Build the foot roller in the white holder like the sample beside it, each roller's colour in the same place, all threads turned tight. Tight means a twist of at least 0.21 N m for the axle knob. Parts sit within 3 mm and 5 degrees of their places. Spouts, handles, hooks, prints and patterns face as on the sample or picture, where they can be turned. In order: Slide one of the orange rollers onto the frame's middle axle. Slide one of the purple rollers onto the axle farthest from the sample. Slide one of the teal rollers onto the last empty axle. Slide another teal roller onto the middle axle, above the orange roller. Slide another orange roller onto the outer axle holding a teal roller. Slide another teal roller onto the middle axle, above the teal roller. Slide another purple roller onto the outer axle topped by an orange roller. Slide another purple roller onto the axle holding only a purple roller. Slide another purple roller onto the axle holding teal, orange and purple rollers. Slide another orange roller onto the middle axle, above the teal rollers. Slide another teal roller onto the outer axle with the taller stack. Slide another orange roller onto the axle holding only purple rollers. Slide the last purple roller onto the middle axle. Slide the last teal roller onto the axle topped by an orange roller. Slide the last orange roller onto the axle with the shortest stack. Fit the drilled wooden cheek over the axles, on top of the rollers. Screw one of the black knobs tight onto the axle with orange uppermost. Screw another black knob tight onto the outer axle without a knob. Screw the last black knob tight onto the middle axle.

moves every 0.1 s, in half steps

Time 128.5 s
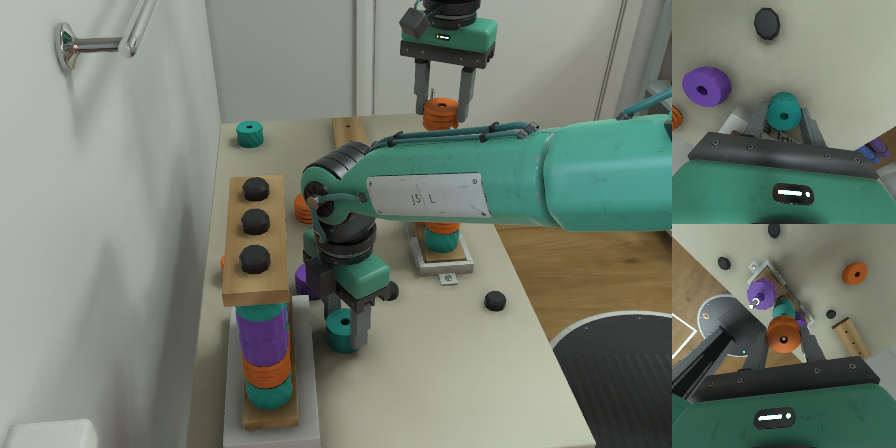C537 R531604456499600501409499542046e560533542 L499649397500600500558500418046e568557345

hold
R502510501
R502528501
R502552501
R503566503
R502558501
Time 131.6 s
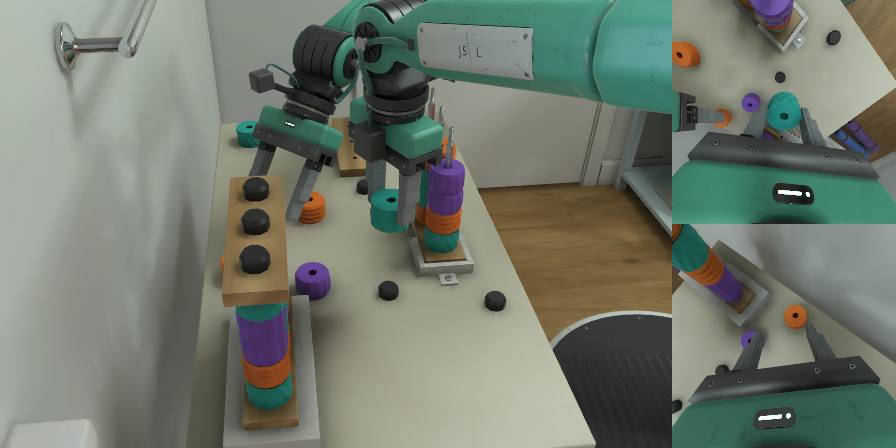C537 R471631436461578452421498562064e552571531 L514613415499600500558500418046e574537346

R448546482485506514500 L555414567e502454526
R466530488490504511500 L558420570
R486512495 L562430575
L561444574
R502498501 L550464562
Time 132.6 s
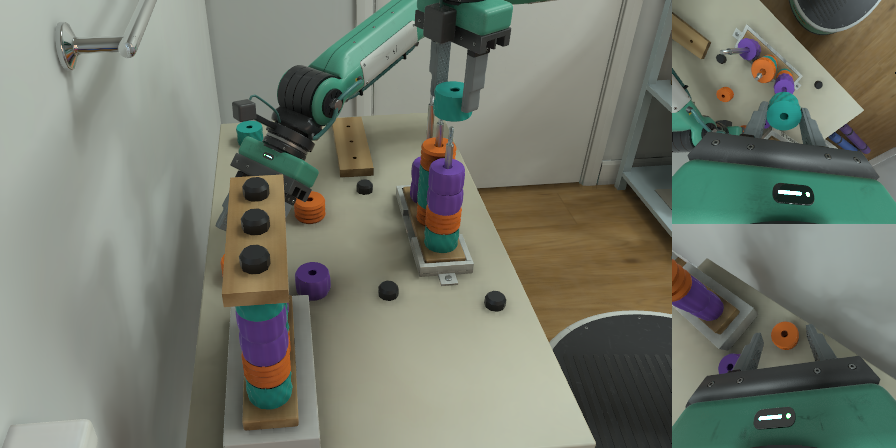C537 R462638433454571447423497564064e553580526 L533592439500600500558500418046e574523356

hold
L502498501
R504496501
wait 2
R502496501
R502496501498500500500
hold
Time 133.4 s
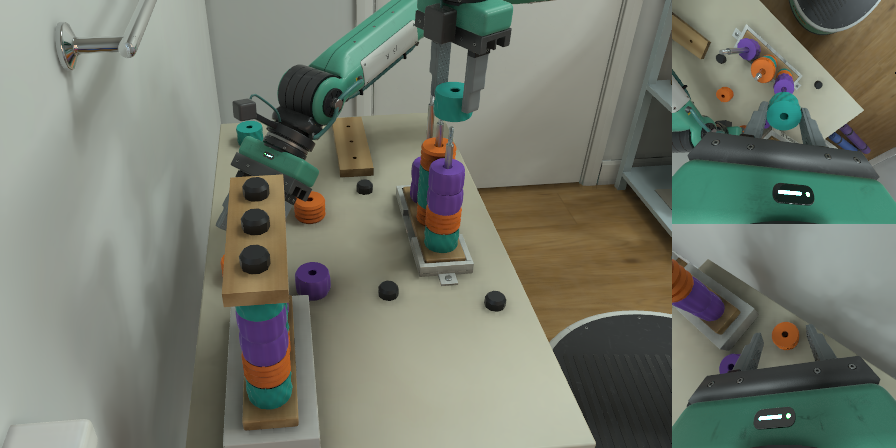C537 R463638433454571447423498564064e553579526 L533592439500600500558500418046e574523356

R502502501 L502504501
R500512498 L502514501
R496526493 L502524501
R493542489 L500528502
R493542489 L502532501
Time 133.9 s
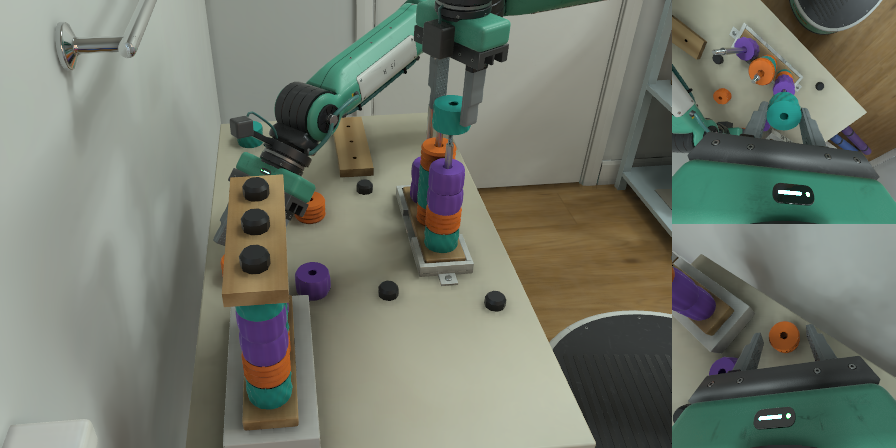C537 R461645431454571447423498564064e553584522 L533597439500600500558500418046e573525356

R496532491 L503536503
R497518497 L502530501
R502512500 L503520503
L502510501
hold
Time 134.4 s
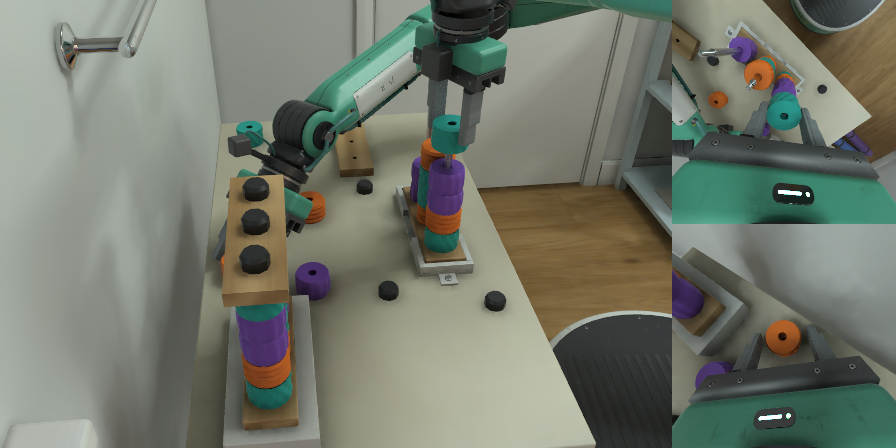C537 R460649430454571447423498564064e554588518 L533603439500600500558500418046e571528356

hold
hold
R503498503500500500460
R503498503500500500460
R502498501500500500460
R504498501500500500490
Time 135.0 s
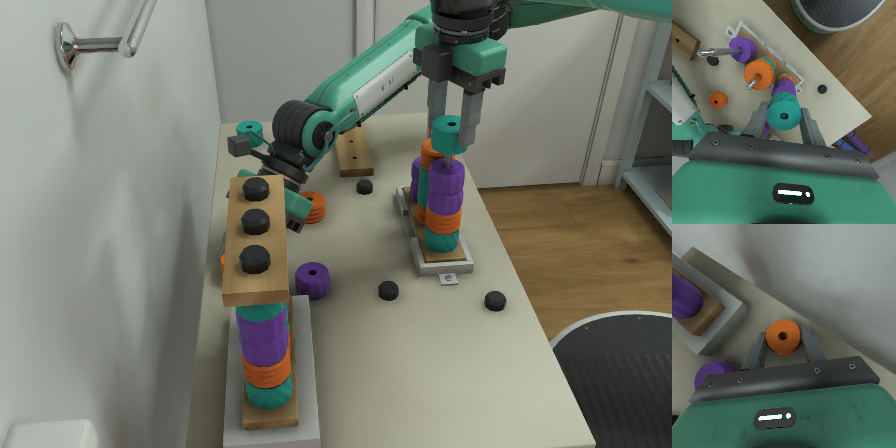C537 R460649430454571447423498564047e554588518 L533603439500600500558500418046e571528356

R504498501500500500490
R505498503500500500490
hold
R502498501
hold
hold
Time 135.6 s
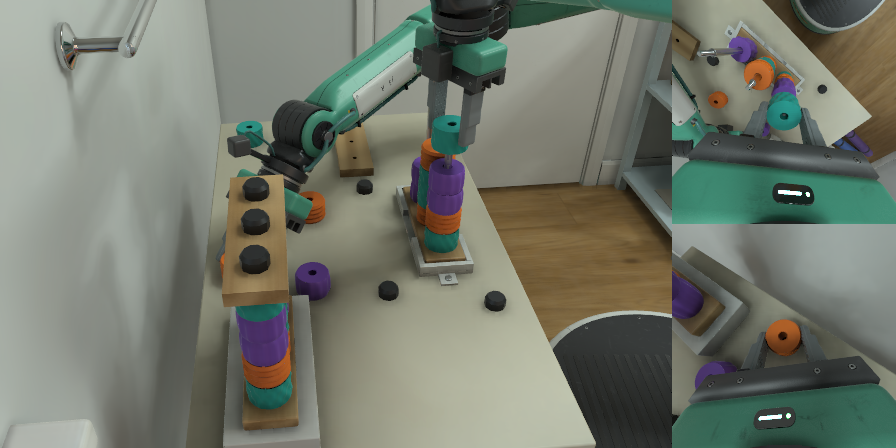C537 R460649430454571447423498564047e554588517 L533603439500600500558500418046e571528356

hold
hold
R505484503 L500514502
R505468505 L500528502e492508508
R514446513500496502500 L503534503e490510509
R525434525500492500500 L503530503
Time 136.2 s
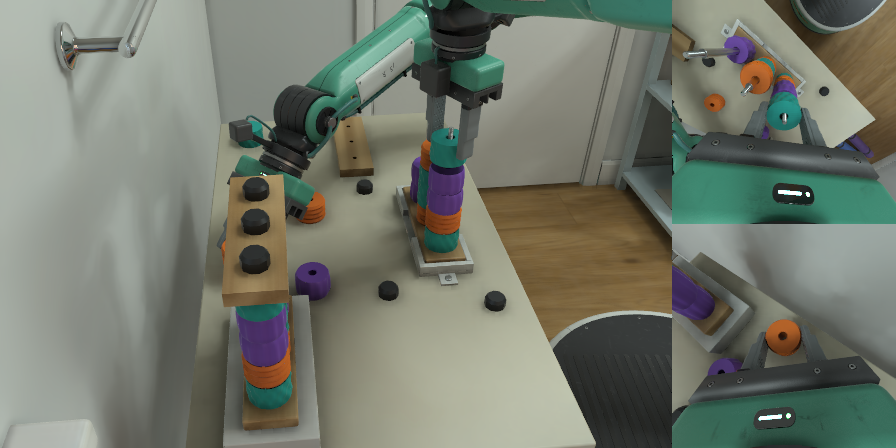C537 R462642431454571447422497563047e554585521 L533609439500600500558500418046e570529357

R533422535498488500500 L502520501
R541420541498486499500 L502508501500500500518
R544418545500484500500e503452578 L502500501
R546416546500484500500 L502496501
R548420546500484500500 L502482501
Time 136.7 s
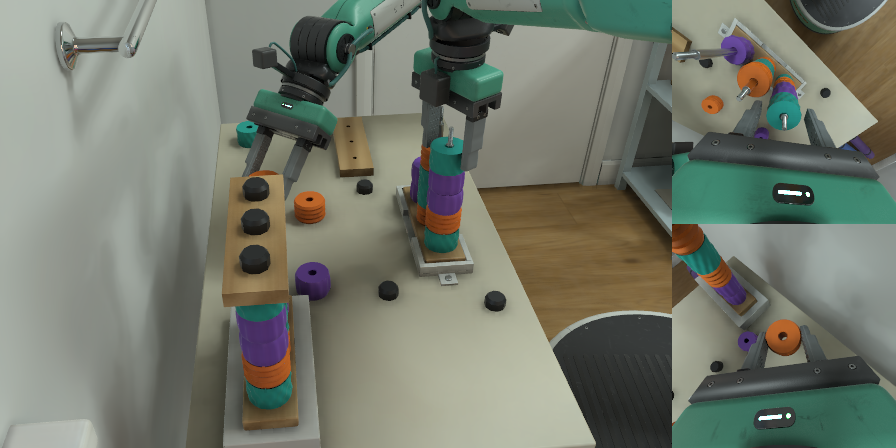C537 R472623442461571441415498553047e553571542 L533611439500600500558500418064e569531357

R551422547500484498500 L498464500
R555424546500484498500 L482440494
R559428547500484500500 L463430484
R564434544500484500500 L440458475e499496504
R570440543500486500500 L424504469
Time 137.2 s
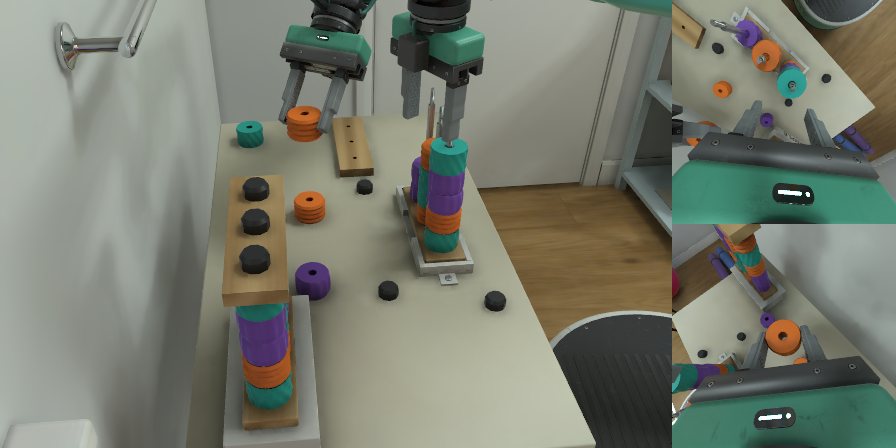C537 R487605453470571437409498541047e558563560 L524599435500600500558500418064e571528356

R576446541500486498500 L420544468
R582454540500484498500 L422564468
R589462536500484500500 L427576471e471548515
R593466535500484500500 L431580472e470548520
R596474532500484500500 L433582471
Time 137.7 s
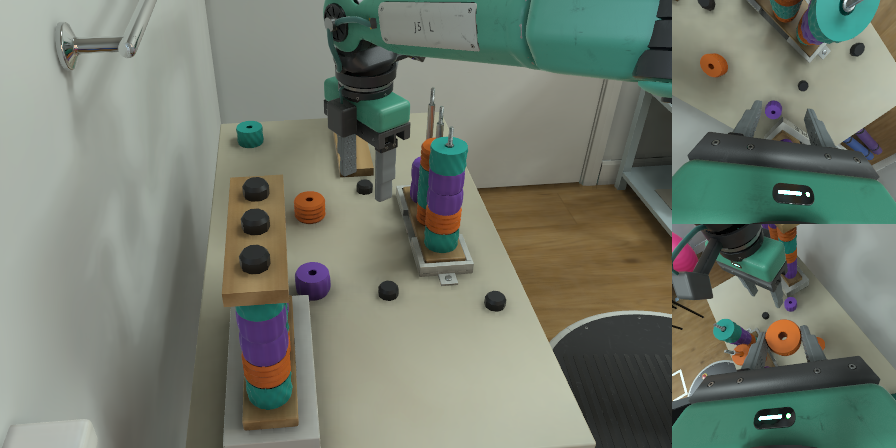C537 R508595463478571433404499529047e566558578 L504617427501600500558499418064e565539359

R595480528500484498500 L434582473
R594488522500484498500e529498542 L436582473
R587492520500486500500e528498538 L440578475
R567496514500490500500e521500528 L456560482
R546496509500492500500 L472538488
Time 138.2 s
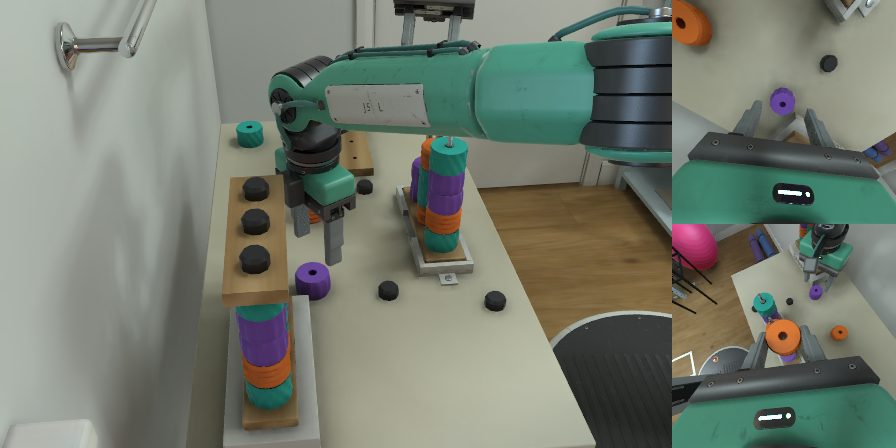C537 R528593468486571431402499519047e574557589 L490636421501600499558499418064e558553364

R524498504 L486516493
hold
hold
R502498500
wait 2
R501498498
hold
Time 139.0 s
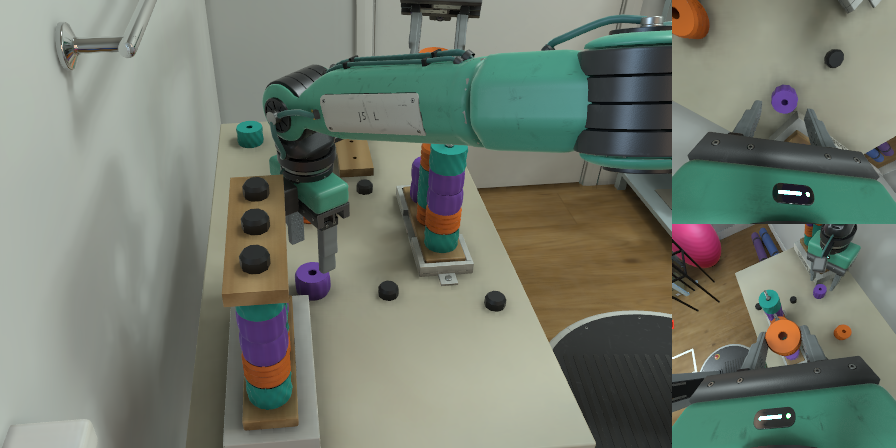C537 R530593468487571431402499517047e575557590 L488637420500600499558499418064e558554364

hold
hold
R502510500 L502506500
R502520500 L502518500
R502528500 L502536500e492520510
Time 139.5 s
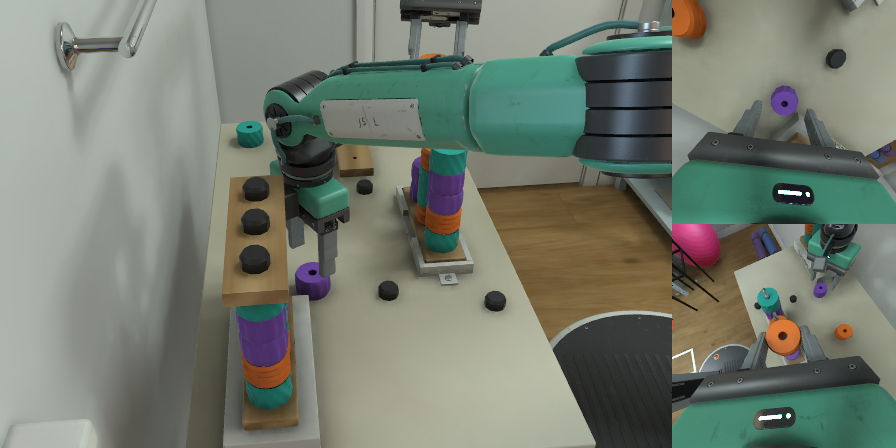C537 R530596468487571431402499517047e575558590 L488640420500600499558499418064e557555364

R502530500 L502546500e491524513
R504536501 L502540500e494520510
R504536501 L502528500
R502526500 L502514500
R502516500 L502508500
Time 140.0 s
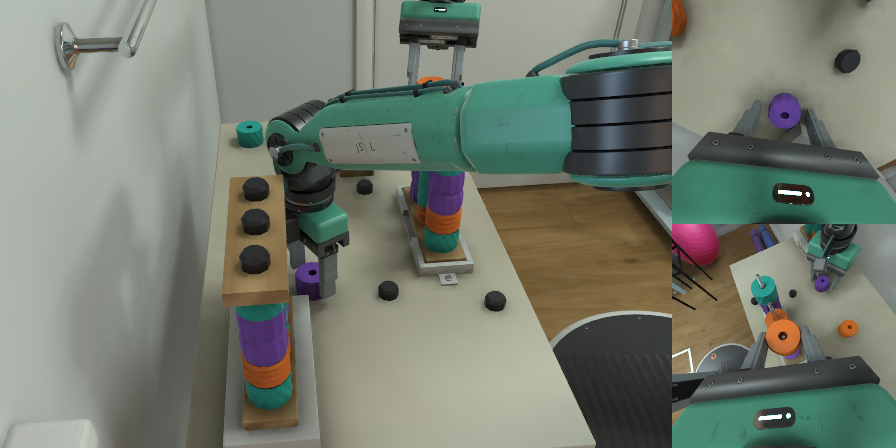C537 R530604468487571431402499517047e574562590 L488648420500600499558499418064e556559366

R502506500 L502502500
hold
hold
L502498500500500500460
L502498500500500500460
L502498500500500500460
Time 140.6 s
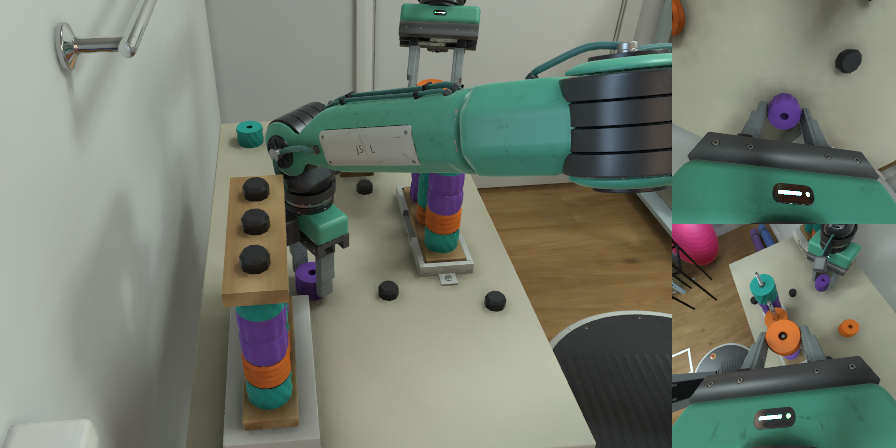C537 R530605468487571431402499517047e574562590 L488649420500600499558499418048e556560366

L502498500500500500490
L502498500500500500490
L502498500500500502490
hold
hold
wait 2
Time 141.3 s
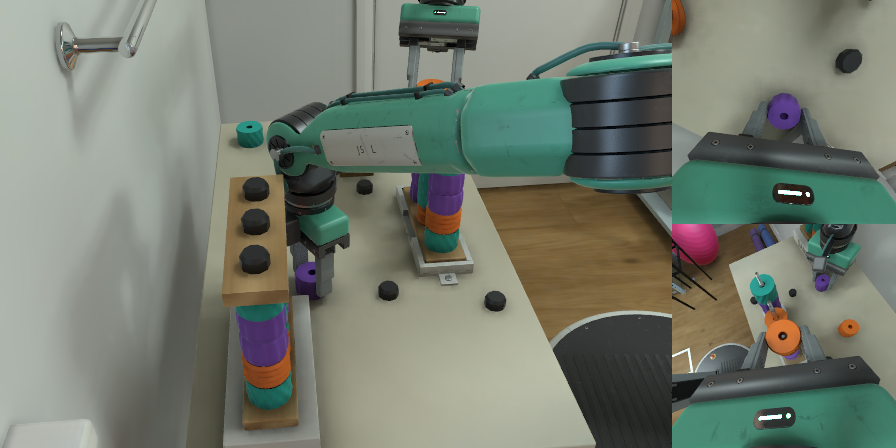C537 R530605468487571431402499517047e574562590 L488649420500600500558500418048e556560366

R502510500 L502486501
R502526500 L505472503500498500500
R502550500 L515456509500496500500
R502570500 L526446514500494500500
R502580500 L536438522500494500500
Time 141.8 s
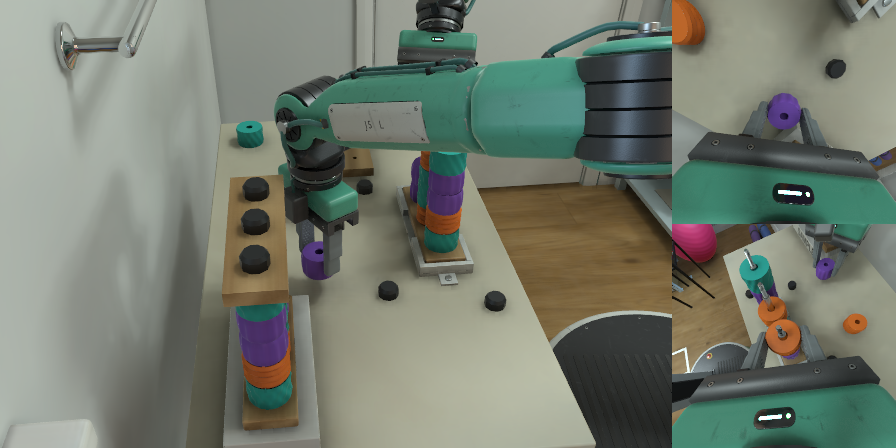C537 R530615468487571431401499517047e574567590 L491641422500600500560500420048e558555364

R502578501e495536495 L542434527500492498500e510454500
R504560501 L544434530500490498500e511454502
R502538501 L549434531500490500500
R502518500 L551434533500492500500
R502506500500500500517 L551434533500492500500
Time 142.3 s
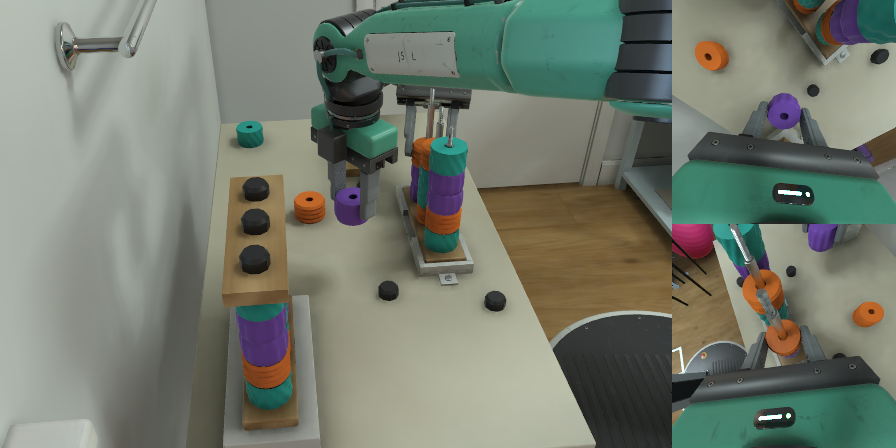C537 R531629468487571431401499517047e573573590 L503623430499600499566500425048e561543362

L552436535500490498500
R503500503 L551438533500490500500e512458507
R504500516 L551436533500490500500
R505500536502502500500 L552436535500492500500
R498500568504504499500 L552438535500492500500
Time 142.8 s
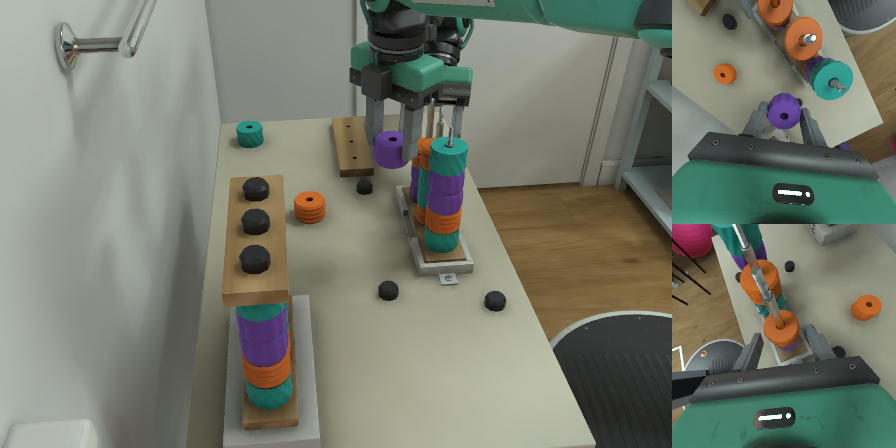C537 R531629472487572431402499517064e575574592 L515608438499600499572500430048e565532363

R488502594506506499500 L549440533500492500500
R472506604506508499500e546500546 L546444530500492498500
R452508598508508498500 L542448527500492498500
R433510587508508498500 L531462519500494500500
R420512575508510498500 L522474513e506482509
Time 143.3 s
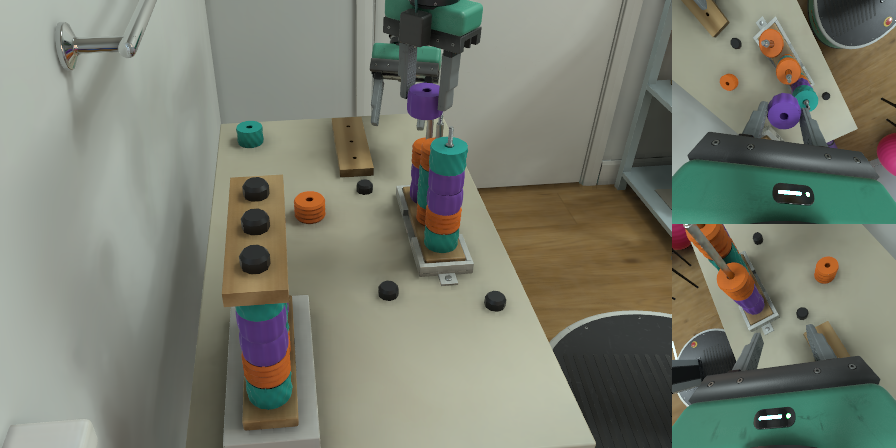C537 R519631498484576437403500525064e586574603 L526595446499600499577500436048e568524365

R409512566508510498500 L512488505502498500500
R403510557508508498500 L504494501
R399512551508508498500
R398512548508510498500
R397510544508510500500e456502453
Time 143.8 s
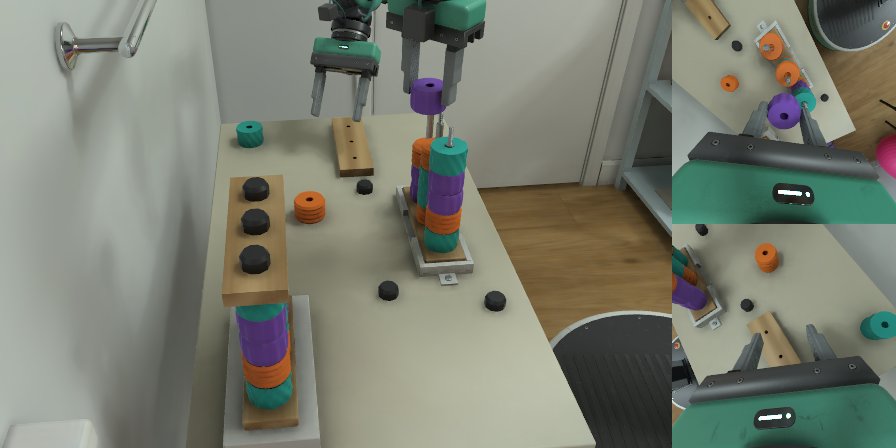C537 R493635513481580443405500532064e580577597 L527594447500600500577500436048e569523365

R395510542508510500500
R395508540508510500500
R397510540508510498500
R398510539508510498500
R402510538508508498500
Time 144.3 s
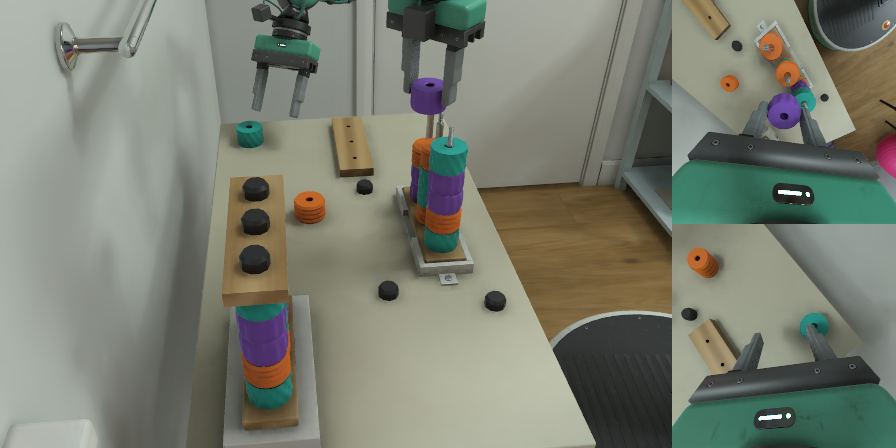C537 R468637523478584449408500539064e568579581 L527594447500600500577500436048e569524365

R426506526508506498500
R452504516506506501500
R477500508
hold
R502498500500500500500
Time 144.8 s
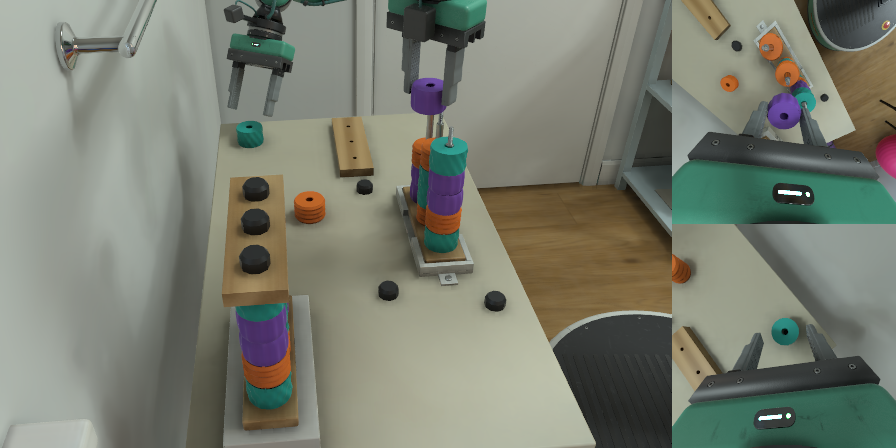C537 R457638528477585453409499542064e561580568 L527594447500600500577500436048e569524365

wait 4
R504496499
hold
hold
hold
R503506497 L511498510
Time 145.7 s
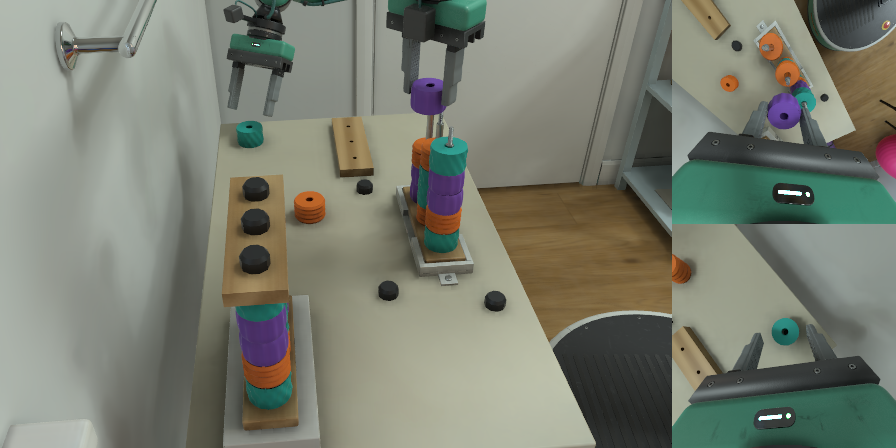C537 R457638528477585453409499542064e561580568 L527594447500600500577500436048e569524365

R501518496 L519498520
R500534492 L525498527
R497544488 L523498525e493490520
R499538488 L519500518
R500526492 L513506509
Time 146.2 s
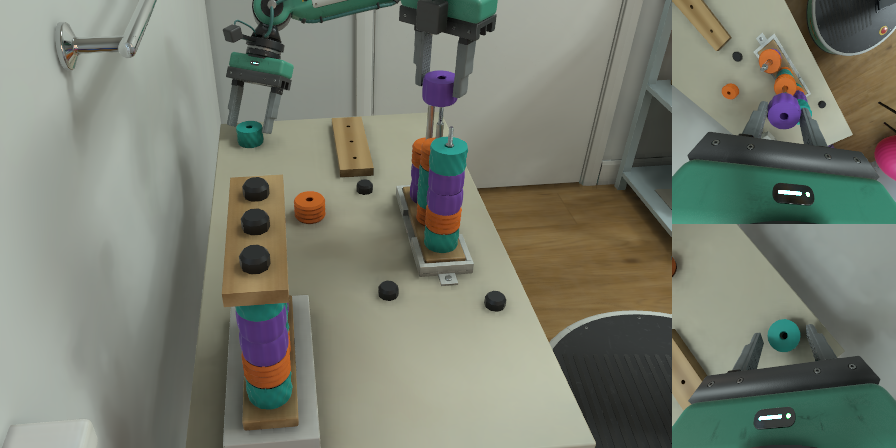C537 R456647526478585453409499542064e560584563 L531594453500600500577500436048e568521369

R503514495 L507518504
R503508497500500502460 L502526501
R502504500500500500460 L502534500
R502500501500500500460 L502534500
R504498499500500500490 L501526498
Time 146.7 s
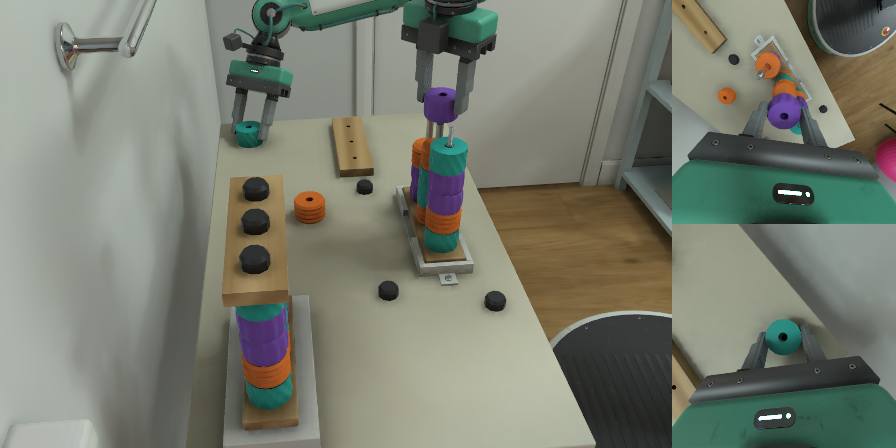C537 R455650526477585453409499542047e559586561 L532601453500600500577500436048e566524370

R504498499500500500490 L502516500
R504498499500500500490 L502506500
hold
hold
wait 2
L502512500
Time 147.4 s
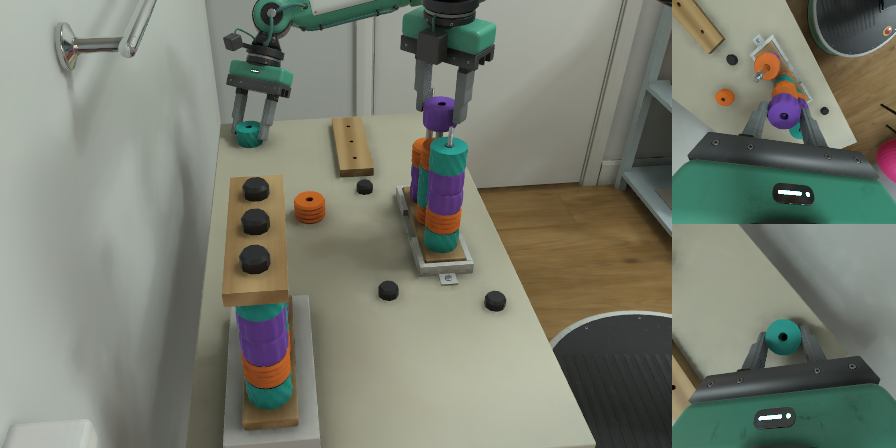C537 R455650526477585453409499542047e559586561 L532603453500600500577500436047e566526370

R504496499 L502526500
R504484499 L502536500
R507466496 L502532500e492512508
R521444485500498500500 L502520500
R539432474500496500500 L502508500500500500517
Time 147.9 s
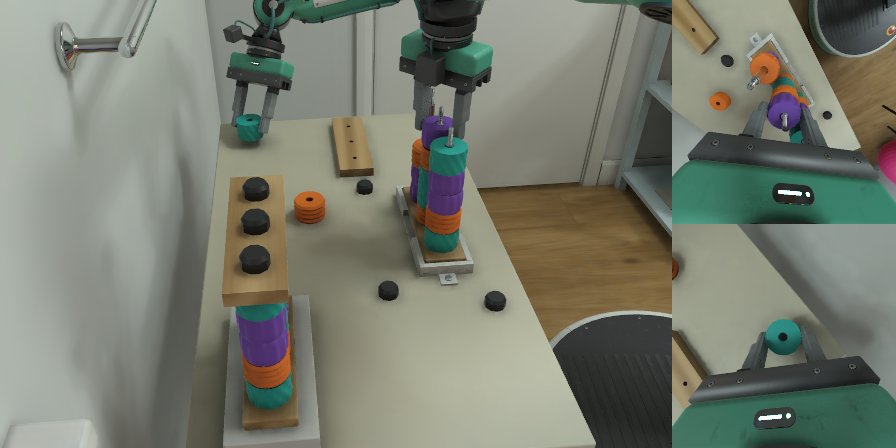C537 R457644524478585453409499541047e560583565 L532611453500600500577500436047e564528370

R554428462500494500500
R563432456500492500500 L502496500
R568438448500492500500 L502482500
R572440447500492500500e517460535 L502464500502500500500
R575444445500492498500 L496438501507500496500
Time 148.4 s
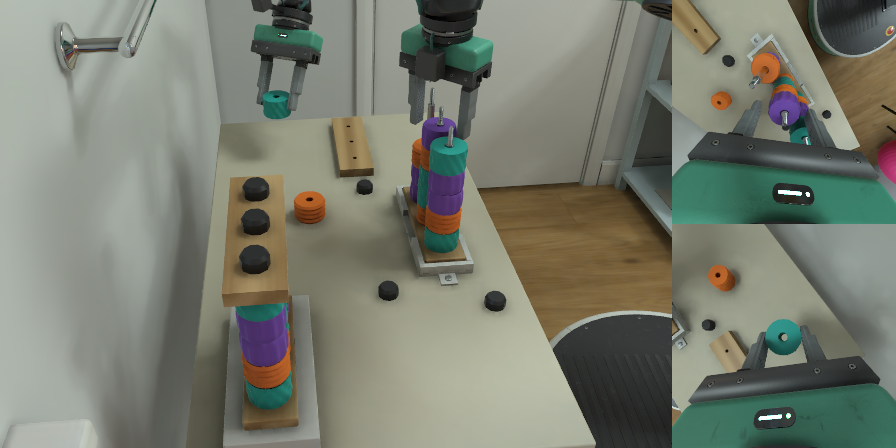C537 R472628513480585452407498536047e566572580 L532608454500600500577500436064e565527370

R575446445500492498500 L488420501512500491500
R574450443500492500500 L465434507514500488500e497504497
R575452445500492500500 L443468510514500488500e481522513
R575452445498492499500 L430514515515500486500e466548523
R575454445500492498500 L426550516517500486500e459570526
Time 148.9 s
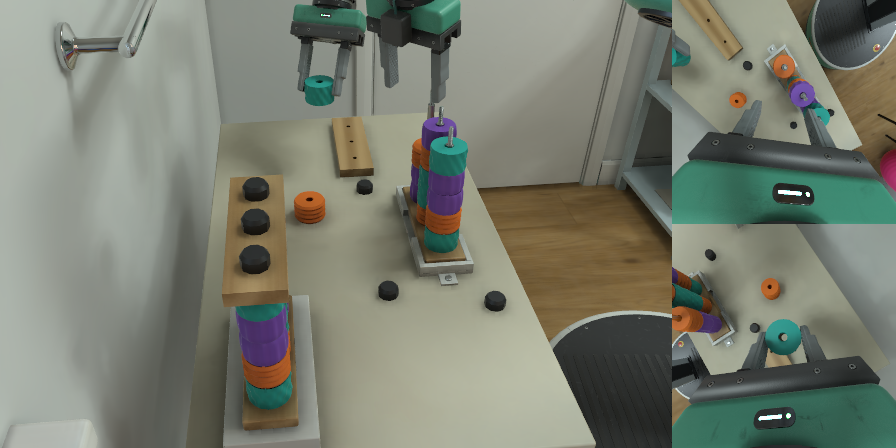C537 R491616499483585450405499530047e571563586 L521597456510599512577500436064e563531370

R574454443500492500500 L425572514517500486500e460578528
R576452442500492500500 L429576513518500487500
R579454444500492500500 L433578514518500487500
R578454442500492498500 L433580514518500487500
R576456442500492498500 L433580514516500488500
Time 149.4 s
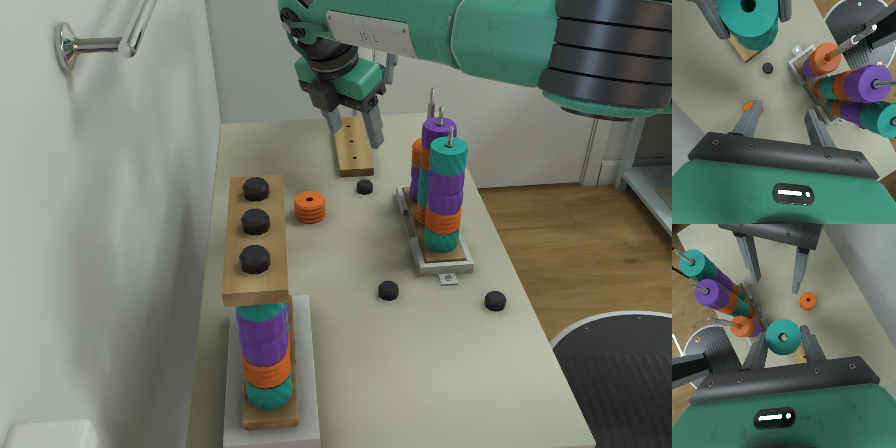C537 R510604484487585450403499524047e572555586 L502617459523593527577499436064e553552378

R574456443500492500500 L435580514516500488500e474588564
R573456445500494500500 L440578515516500490500e477586574
R568460450500494500500 L443572512516500490500e483584582
R554468462 L457556509512500491500
R537480474500496500500e498484490 L473536507507498494500
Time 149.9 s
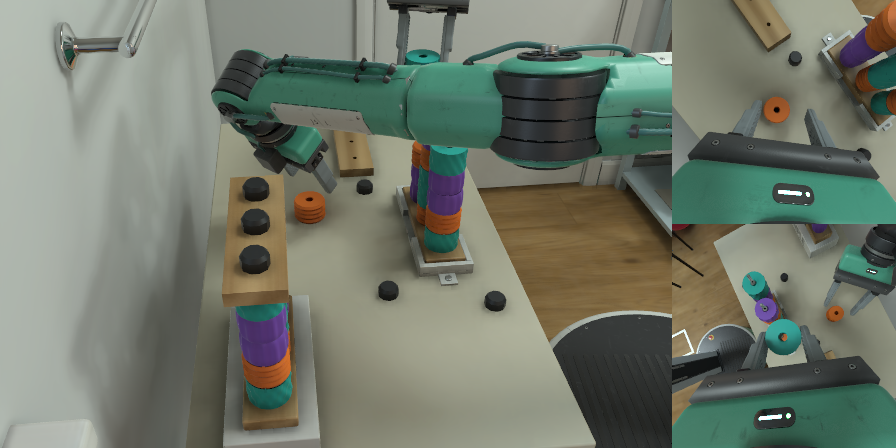C537 R527595470490585449402499519047e571548582 L487636462534586539577499436064e549572395

R519486487 L489516505504498499500
hold
hold
hold
hold
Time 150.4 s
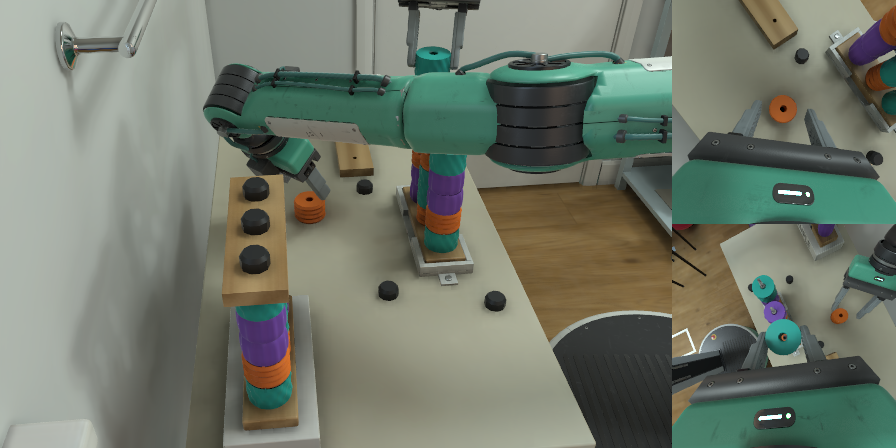C537 R529593469490585449402499518047e571546582 L485638463534585541577500436064e549575398

hold
R500500500
hold
hold
hold
R506508499 L504506501
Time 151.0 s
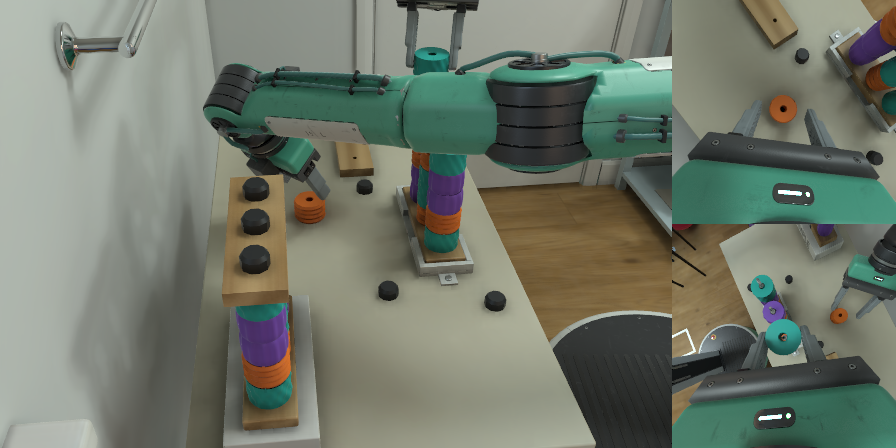C537 R529593469490585449402499518047e571546582 L485638463534585540577500436064e549575398

R510520498 L507518502
R508528498 L510536506
R504532499 L510544508
R502534500 L508540506
R502534500 L507526504
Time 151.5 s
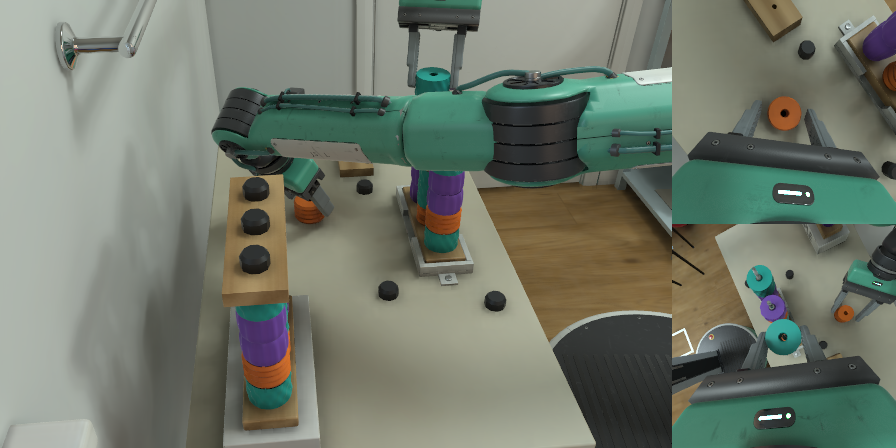C537 R530602469490585449402499518047e571550582 L486648465534585540577499436064e549580400

R503526497 L504514501
R504516499 L504508499
R502506500 L503504497
L504500499
hold
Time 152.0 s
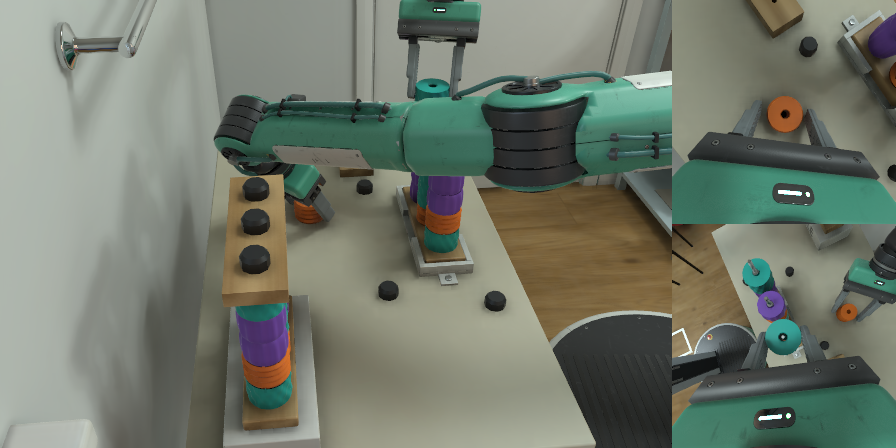C537 R530605469490585449402499518047e570552582 L487650465534585540577500436064e549581400

L504498499500500500460
L504498499500500500460
L502498500500500500460
L502498500500500500490
L504498499500500500490
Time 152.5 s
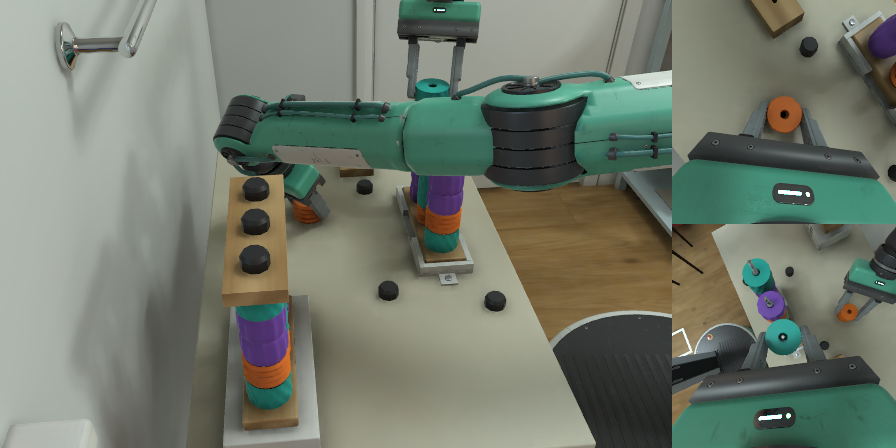C537 R530605469490585449402499518047e570552582 L487650465534585540577499436047e549582401

L504498499500500500490
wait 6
L503498497
hold
hold
hold
R502512500
R502528500
R502552500e493524498 L504498499
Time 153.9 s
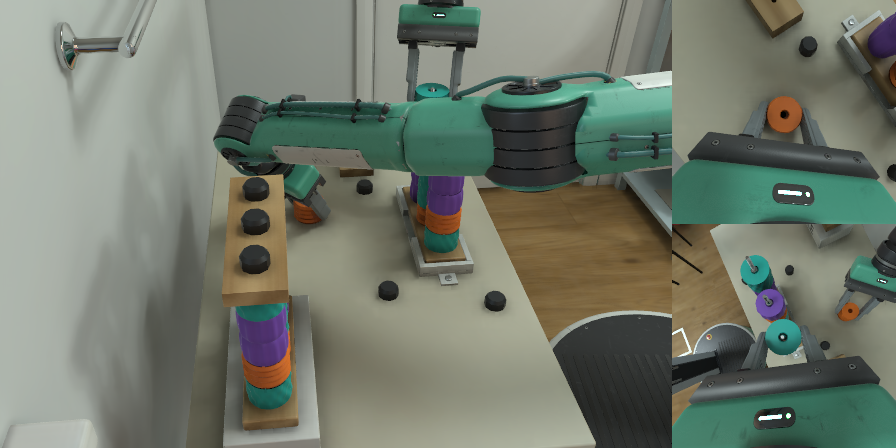C537 R530608469490585449402499518047e570553582 L487650465534585540577499436047e549582401

R502566500e490532494
R502560500e493528498
R502542500 L504496499
R502520500 L504484499
R502508500500500500517 L506466499
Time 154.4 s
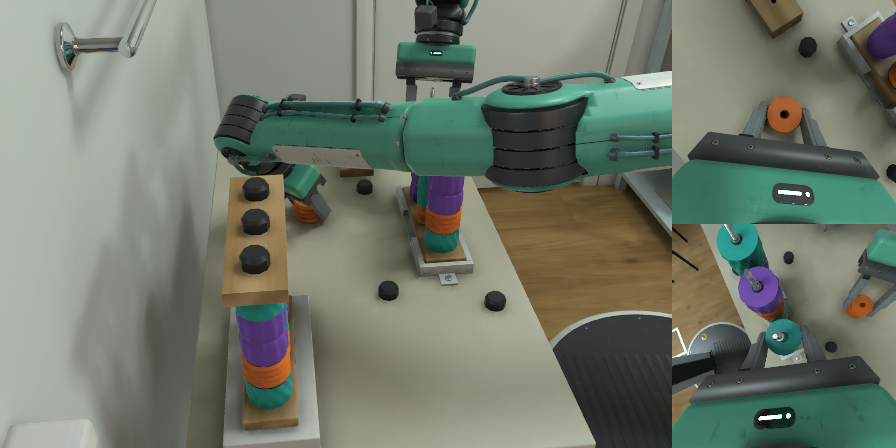C537 R530621469490585449402499517047e569559582 L487649465534585540577499436047e549581400

L512442499500496500500e497462480
R502500501 L521424501500492500500
R505498513 L532414503500492500500
R508498531504498499500 L542412502500492500500
R502504559514494499500 L548412505500490500500e513442443
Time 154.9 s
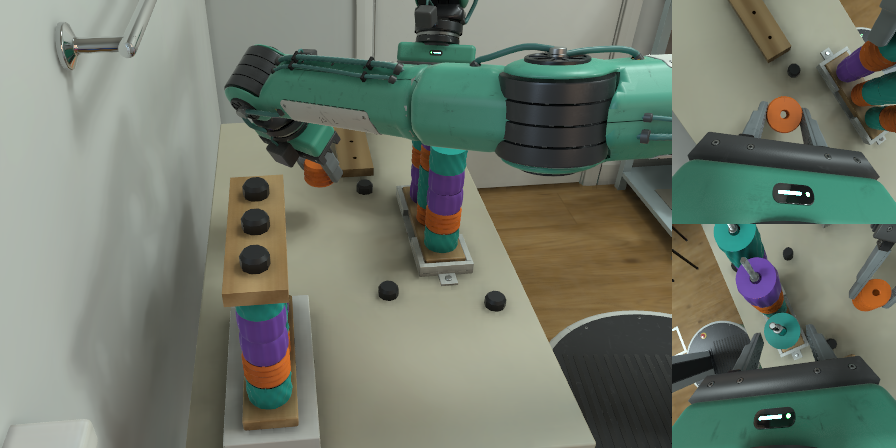C537 R531621472491586449401500517064e570559584 L492631465531585542581499441047e550568388

R493512582522490497500 L555414505502490500500e515442445
R472524589526488496500 L559416504502490500500
R451534586528488497509 L561418504500490500500
R442542582530488497500 L565422505500490498500
R439544581533488498500 L569426506500490498500e522452462
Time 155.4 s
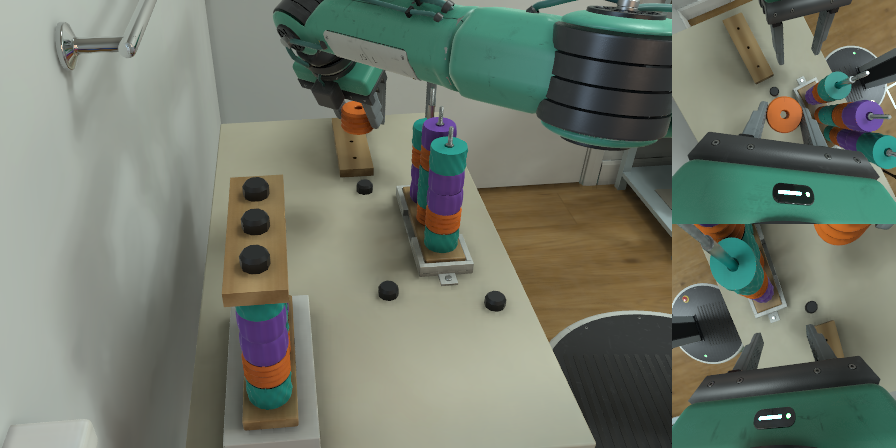C537 R522628494498595469400500507064e572559587 L507610467527585545586500449047e555553373

R439544581531486501500 L572430507502490500500e524450463
R441544578531486501500 L574434507502492500500
R444542575529488501500e481504472 L575444504500492500500
R447538571527490502500e480500470 L573454505500492500500
R460528553521492503500e484504475 L559472504500494500500
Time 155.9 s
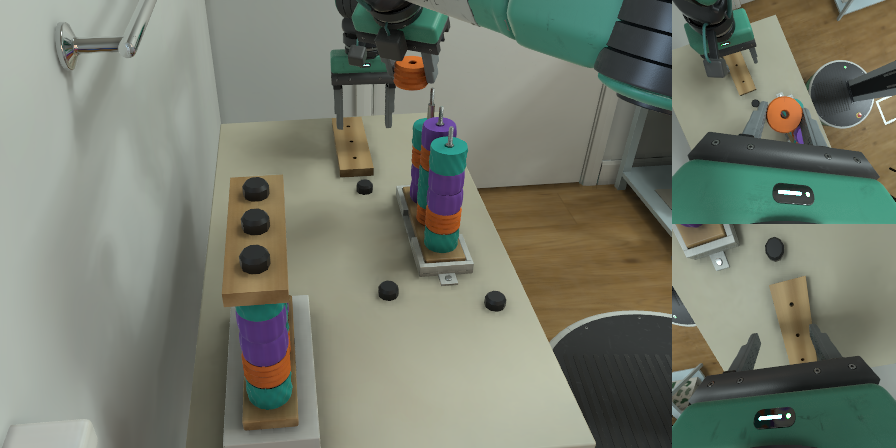C537 R507640514501600494400501495073e568559582 L525594469522585547590501456047e562541363

R475518533515494502500 L542486504500496498500
R487508515 L523494503
hold
hold
hold
hold
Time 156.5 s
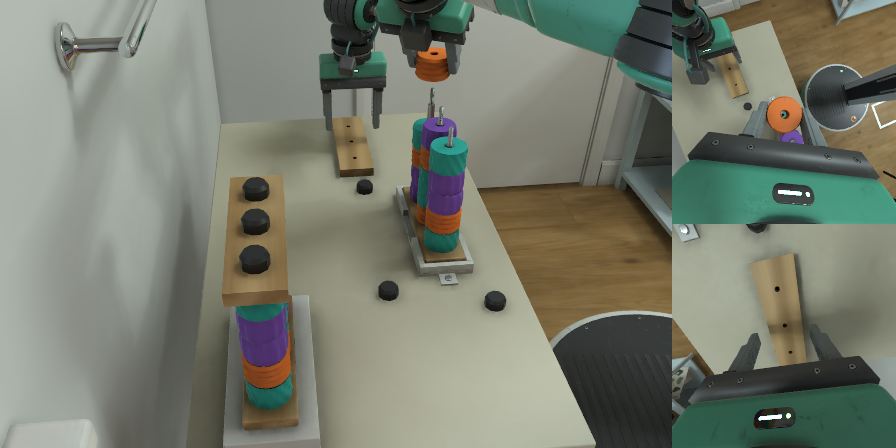C537 R503642519500600501400500493073e567560580 L531593469522585547591500458047e563539362

R502514500 L504510499
R500532500500498500500 L507520496
R500544498 L505528497
R500540498 L502530500
R500526500 L502536500
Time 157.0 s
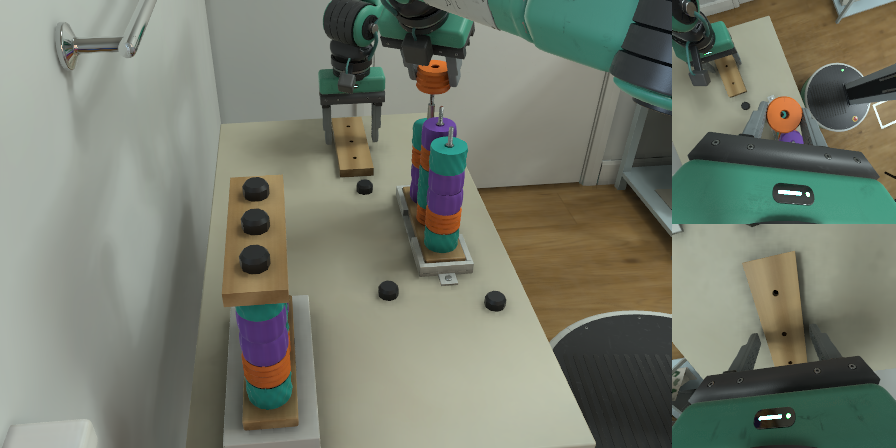C537 R503650519500600501400500492073e566564579 L531598469522585547591500458047e563542361

R502514500500500500460 L504536499
R502504500500500500460 L502526500
R502500500500500500460 L502514500
R502498500500500500460 L502506500
R502498500500500500490
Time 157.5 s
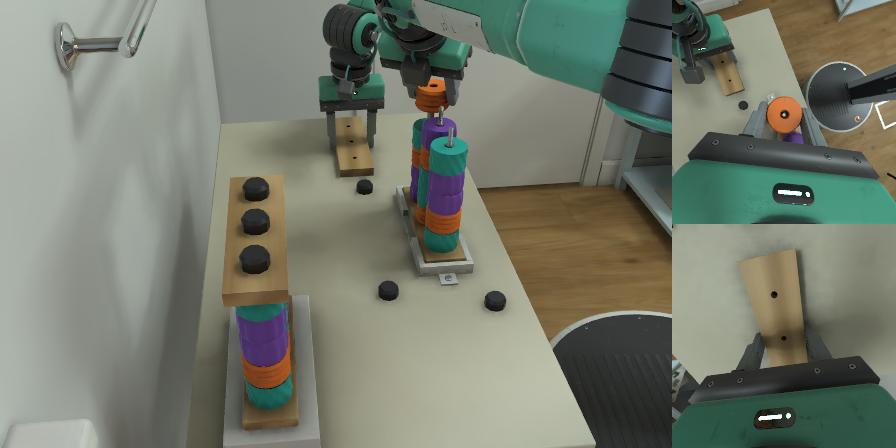C537 R503652519500600501400500492057e566565578 L532604469522585547591500458047e562545361

R502498500500500500490
R502498500500500500490
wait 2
L502512500e499500502
L502526500
L502534500
